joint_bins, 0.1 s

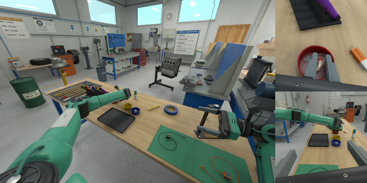R joints 38 8 -11 102 -85 82 -51, 581 -17 227, -4 100 -7, 98 5 17, 110. L joints 74 51 -82 61 -151 86 99, 721 671 30, 12 81 -58, 99 -15 0, 16. Torso joints 588. Camera 134 50 545, 75 46 -47, 52 -85 0

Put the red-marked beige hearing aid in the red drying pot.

128 128 128 128 128 128 128 255 130 129 129 129 128 130 126 38 128
